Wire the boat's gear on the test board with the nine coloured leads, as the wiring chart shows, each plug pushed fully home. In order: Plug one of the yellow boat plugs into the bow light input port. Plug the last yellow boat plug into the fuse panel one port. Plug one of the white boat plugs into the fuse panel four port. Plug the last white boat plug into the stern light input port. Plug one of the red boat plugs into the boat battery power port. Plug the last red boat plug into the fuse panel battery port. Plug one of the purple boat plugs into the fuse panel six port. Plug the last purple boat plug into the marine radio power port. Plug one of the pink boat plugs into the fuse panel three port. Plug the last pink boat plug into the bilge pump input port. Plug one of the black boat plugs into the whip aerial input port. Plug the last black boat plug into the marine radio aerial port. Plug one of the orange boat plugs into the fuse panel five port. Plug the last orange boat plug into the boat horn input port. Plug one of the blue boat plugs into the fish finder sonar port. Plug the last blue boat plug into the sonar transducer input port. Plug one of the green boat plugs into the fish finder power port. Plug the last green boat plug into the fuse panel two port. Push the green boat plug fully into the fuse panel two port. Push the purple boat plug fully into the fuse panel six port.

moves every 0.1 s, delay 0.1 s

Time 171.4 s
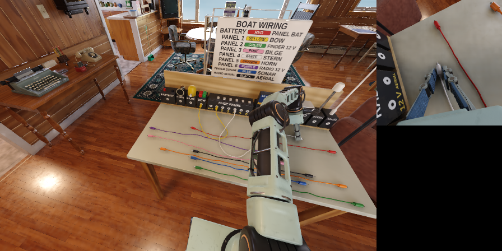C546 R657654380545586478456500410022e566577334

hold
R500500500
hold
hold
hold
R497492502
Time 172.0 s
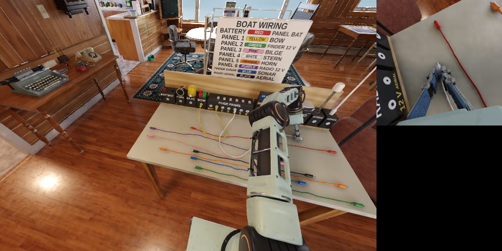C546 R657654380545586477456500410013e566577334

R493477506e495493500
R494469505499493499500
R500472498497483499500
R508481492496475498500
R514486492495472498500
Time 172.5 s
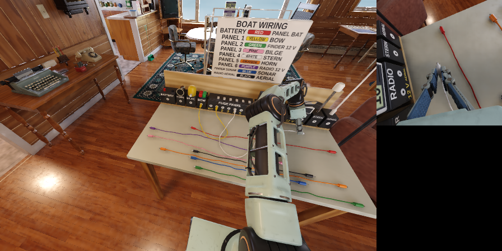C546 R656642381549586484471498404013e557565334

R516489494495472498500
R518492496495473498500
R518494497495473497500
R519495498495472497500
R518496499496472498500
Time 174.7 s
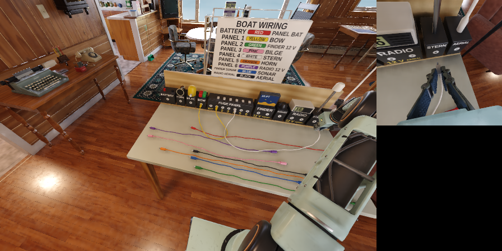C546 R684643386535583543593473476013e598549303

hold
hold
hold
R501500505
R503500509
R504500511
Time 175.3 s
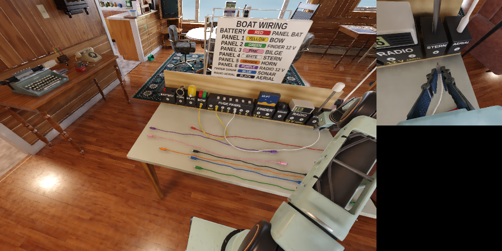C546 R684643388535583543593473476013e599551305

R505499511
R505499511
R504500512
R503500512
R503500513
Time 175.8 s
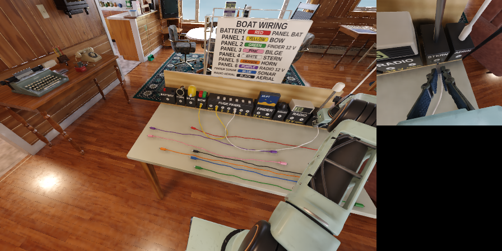C546 R686643394535583543593473476013e600558308

R503499514
R503498516
R502497515
hold
R500499504
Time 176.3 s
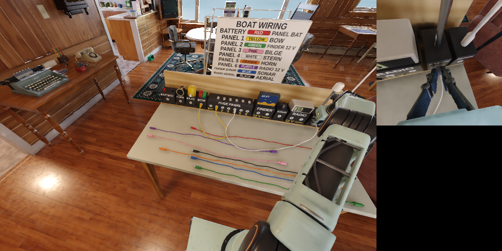C546 R688643397535584541593473476013e600564311

R499499501
hold
R499499501
hold
hold
R499499501500499500514
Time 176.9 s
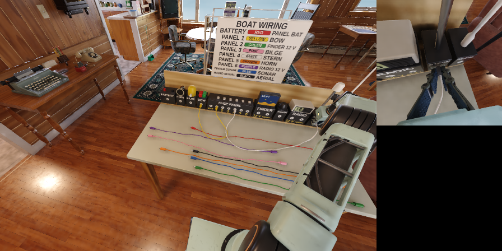C546 R687643397535583542593473476013e600562310

R499499501500499500509
hold
hold
R496494496
R487482491500498500500
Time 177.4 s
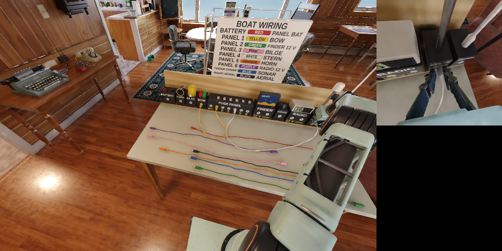C546 R686642396535583543593473477022e599560309

R470475488500495501500
R452479489500491502500
R438486492499488503500e478452482
R432490494498486504500e478459482
R432493497498485505500e483469482
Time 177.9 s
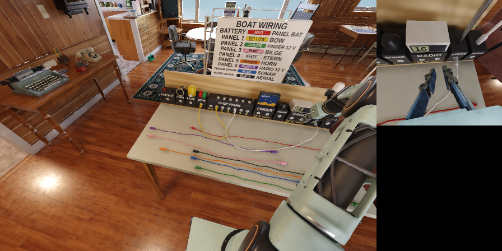C546 R661632392525584548597475493022e590535300

R430496498499484505500e486474482
R432497499499484505500
R431499499498483505500
R432500499498483505500
R430501500499483505500
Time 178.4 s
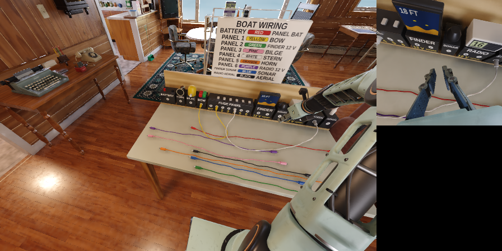C546 R623630390504586550596482523022e582523291

R431501501499483505500
R432501501499482505500
R431502502499482505500
R430503502499482505500
R431504502499483505500
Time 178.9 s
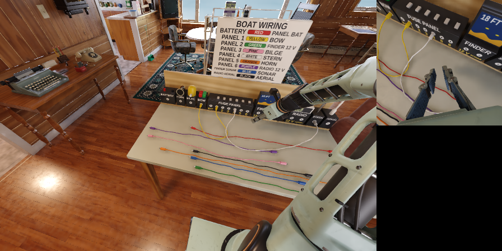C546 R585631391481586547584489553022e578520289

R432505502499483504500
R432506502499483504500
R431507502499484505500
R433507503499485504500
R434508503499485504500
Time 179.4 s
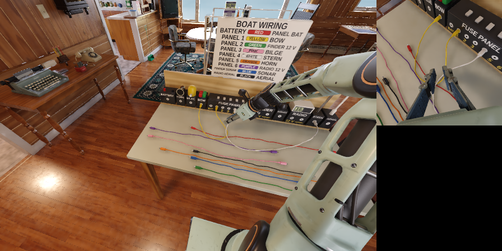C546 R549634391463585537565496576022e575522295

R433511504499485504500
R437514504500487503500
R446516504500489503500
R461517504500492502500e492515521
R479514502500496501500e494510514
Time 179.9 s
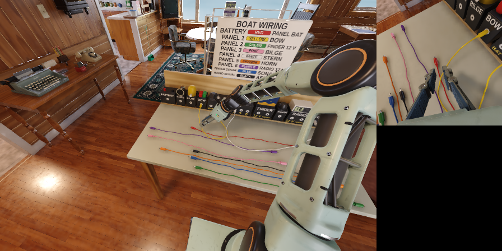C546 R518642393451583526546500589022e570530308

R491507501e498505506
R499501500e501502501
Re501500500
hold
R497504501
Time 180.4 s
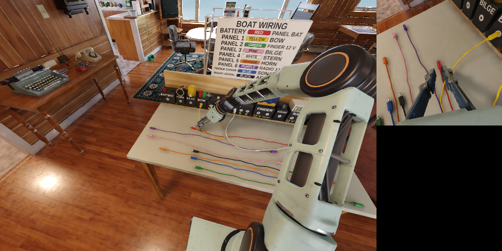C546 R516644393451583525546500589022e570531309

R493511504
R490516506500501501500
R490517506500502501500
R491515504
R493511504
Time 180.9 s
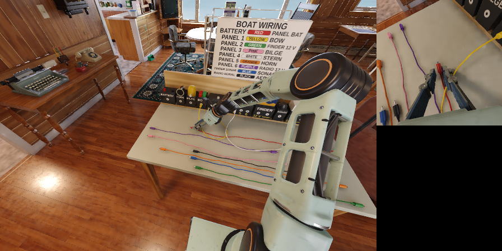C546 R511651396450583526547501588022e569536315

R496508503
hold
hold
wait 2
R499500499500500500490
R499500499500500500490
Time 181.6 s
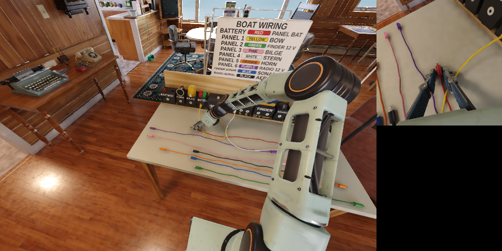C546 R510653397450583526547500588022e568537316

R500500500500500500488
hold
hold
hold
R499492504500503501500
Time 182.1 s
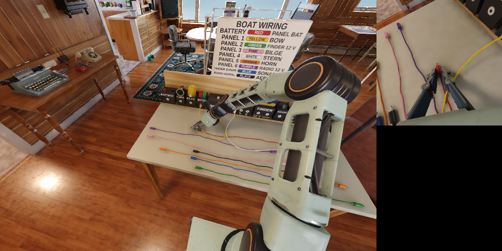C546 R510653396450583526547500588013e568537316

R498479510499507502500
R491469518498513504500
R478467526497519507500
R469472530497524508500
R465479530497525508500
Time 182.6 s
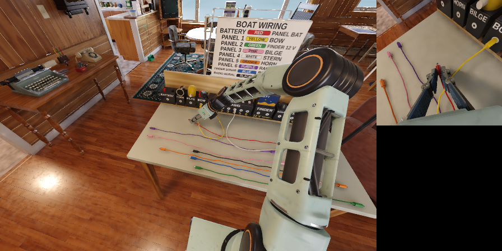C546 R503641405451580534566508575013e559532314

R462484529497526509500
R462490528497526509500
R462492528497526509500
R462495527497526508500
R462499527497526508500
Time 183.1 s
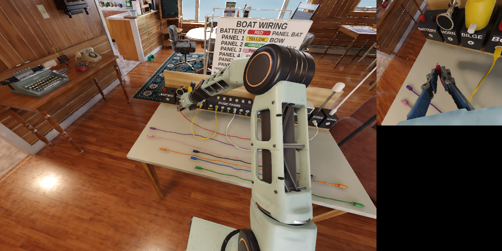C546 R483634421459576550590525535013e534532317

R460501529497527509500
R460505531497526509500
R461510532497525508500
R467515529498521506500
R479519523500515505500
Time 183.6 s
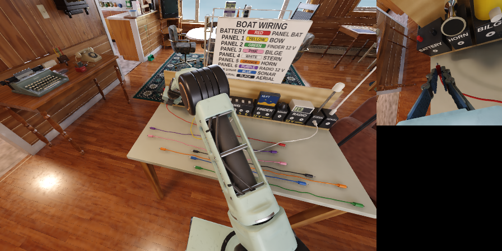C546 R462637437474575560591541489013e499549318

R492517516500509503500
R499510507
hold
R502500500
hold
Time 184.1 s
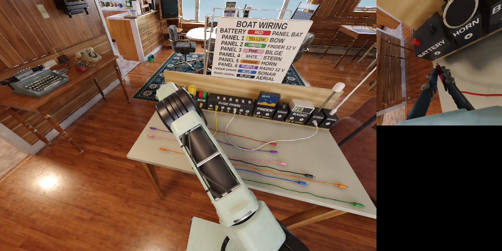C546 R458642442478575563587544478013e494557319

R501501500500500500500
R501500501
R503501506
R506502511
R507503513
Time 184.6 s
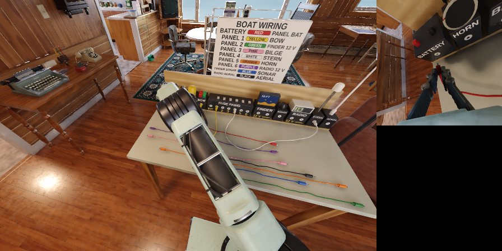C546 R460643444478575563587544478013e495559321

R506502513
R505501514
R504501514
R503499513
R503499513
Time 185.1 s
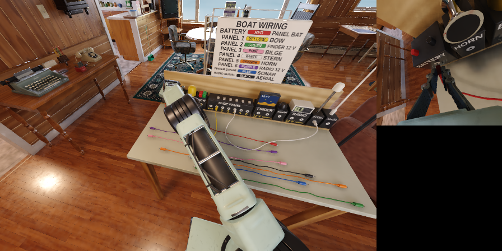C546 R462643451478575562587544478013e498567326

R503499511
hold
R501499503
R501500499
hold
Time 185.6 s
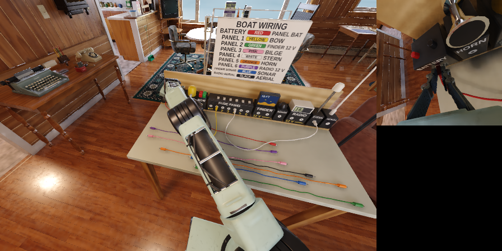C546 R462643452478575562587544478013e499568326

R501500499
hold
hold
R501500499500500500514
R501500499500500500509
hold
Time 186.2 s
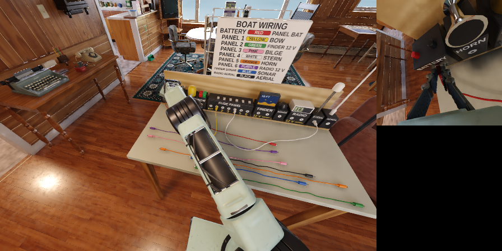C546 R463643452478575563587544479017e499567326

hold
R503494495500502500500
R509484485499503500500
R521478474498506500500
R539480467496511500500e494453473
